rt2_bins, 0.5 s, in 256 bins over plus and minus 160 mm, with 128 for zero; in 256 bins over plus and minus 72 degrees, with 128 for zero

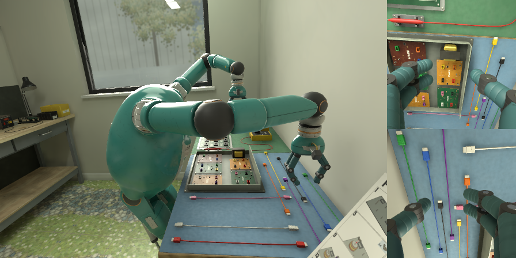R 555 -319 139, 0 4 -100, -100 2 0, 43, tips 0 -37 146, 12 24 147, -12 24 147. L 397 191 237, -1 -7 -100, 100 -1 -1, 50, tips 0 34 146, 12 -33 147, -12 -33 147. Base. Camera 305 -937 501, -13 95 -28, 99 11 -8

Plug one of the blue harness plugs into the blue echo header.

0 161 100 83 126 128 127 224 128 137 127 128 125 127 128 125 127 128 128 128 128 128 128 153 128 128 128 128 128 128 128 128 128 128 128 128
